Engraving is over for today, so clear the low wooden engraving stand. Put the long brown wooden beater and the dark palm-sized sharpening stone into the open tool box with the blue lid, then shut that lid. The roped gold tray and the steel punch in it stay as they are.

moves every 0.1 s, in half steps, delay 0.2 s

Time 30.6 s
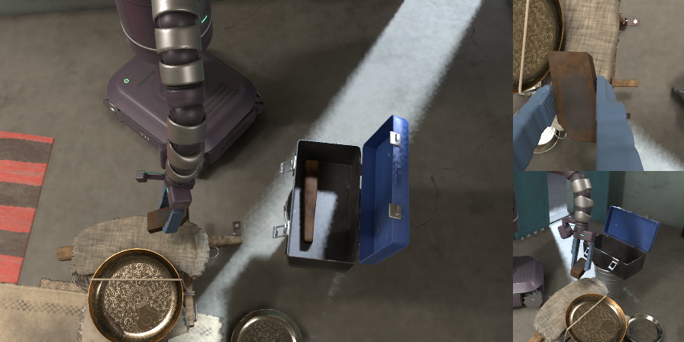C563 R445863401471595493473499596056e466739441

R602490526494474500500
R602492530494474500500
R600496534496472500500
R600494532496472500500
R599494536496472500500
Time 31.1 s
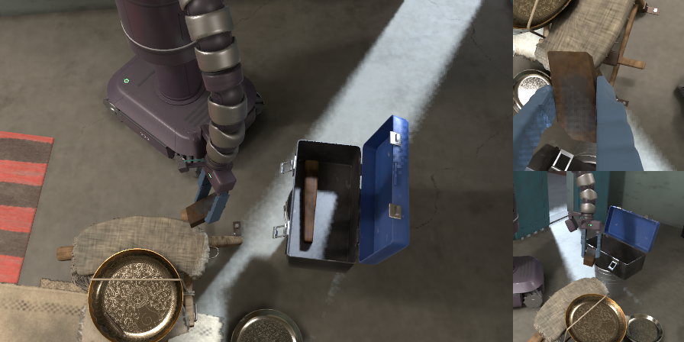C563 R468862406471594482453502588056e486735450

R599496540496472500500
R599496540494472500500
R601496542494472500500
R599496546494472500500
R594498548494472500500
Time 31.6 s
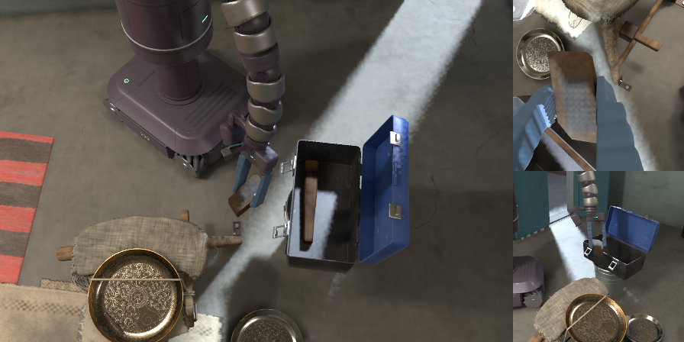C563 R498862416477592469429506570056e506735463

R592500550496472500500
R592502552496472502500
R594502556494472502500
R592502558494472500500
R590502557494470500500
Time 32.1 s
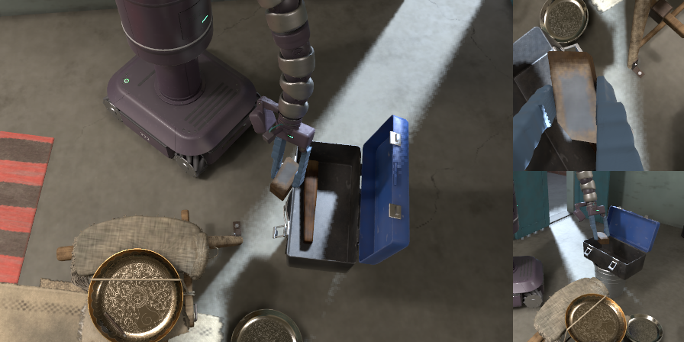C563 R525863429486590460413508548056e523737480

R588504559494472500500
R585506561496472500500
R581506563496472500500
R570506558496476498500
R553502544496482498500
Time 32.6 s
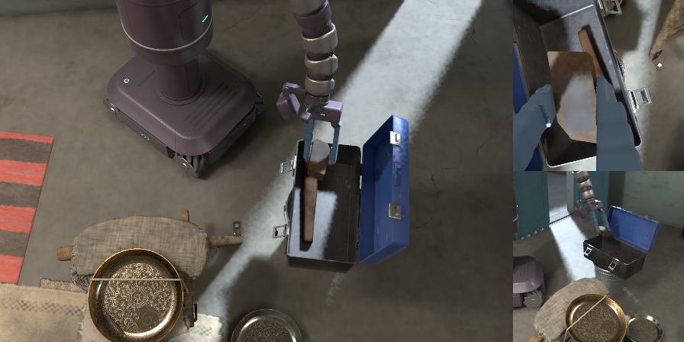C563 R550865444496588452403508523056e534742498

R530498522
hold
R500494500
hold
hold
